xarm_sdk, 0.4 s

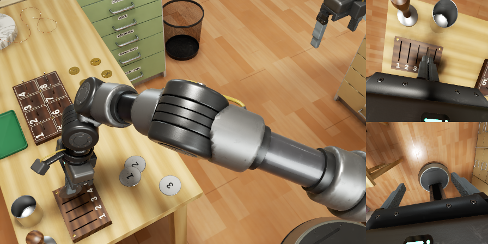R 457 21 272, 0 0 -100, 0 -100 0, 110. L 501 729 78, -1 34 -94, 100 0 -1, 1. Camera 17 697 889, 51 -29 -81, -50 -87 0
right.set_servo_cartesian([456.5, 20.8, 272.5, 179.9, 0.0, 0.0])
right.set_gripper_position(850)
left.set_servo_cartesian([501.3, 729.1, 77.9, -179.6, -20.0, 89.7])
left.set_gripper_position(7)

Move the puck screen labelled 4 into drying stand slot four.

right.set_servo_cartesian([456.5, 20.6, 272.5, 180.0, 0.0, 0.0])
left.set_servo_cartesian([501.3, 730.8, 74.1, -179.8, -20.0, 89.7])
left.set_gripper_position(0)
